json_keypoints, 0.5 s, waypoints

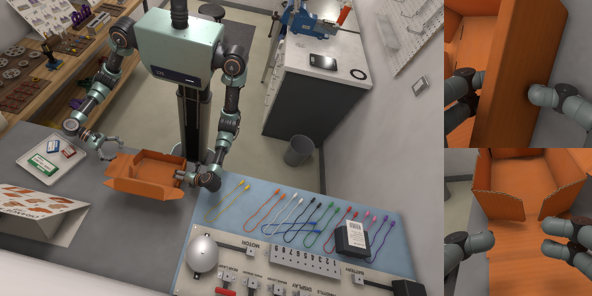R 399 -212 939, 0 88 -47, 100 0 0, 40, tips 0 -29 130, 12 28 130, -12 28 130. L 403 106 888, -23 -72 -65, -26 69 -67, 21, tips 0 17 126, 12 -20 131, -12 -22 131. Base. Camera 863 343 1914, -56 -7 -83, -27 96 10
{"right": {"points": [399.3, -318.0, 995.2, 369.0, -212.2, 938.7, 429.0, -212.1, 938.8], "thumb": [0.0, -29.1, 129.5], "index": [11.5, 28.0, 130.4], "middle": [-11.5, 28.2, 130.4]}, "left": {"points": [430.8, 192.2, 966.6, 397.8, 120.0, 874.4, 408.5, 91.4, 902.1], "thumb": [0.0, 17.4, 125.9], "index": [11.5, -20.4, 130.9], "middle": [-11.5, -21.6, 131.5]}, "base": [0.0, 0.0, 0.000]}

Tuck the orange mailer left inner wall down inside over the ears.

{"right": {"points": [399.3, -318.0, 995.2, 368.9, -212.2, 938.7, 429.1, -212.0, 938.7], "thumb": [0.0, -28.7, 129.2], "index": [11.5, 28.0, 130.7], "middle": [-11.5, 27.7, 130.3]}, "left": {"points": [444.5, 192.5, 966.6, 407.3, 117.7, 879.5, 412.7, 99.0, 897.3], "thumb": [0.0, 15.4, 125.4], "index": [11.5, -15.9, 129.0], "middle": [-11.5, -19.4, 130.3]}, "base": [0.0, 0.1, 0.000]}
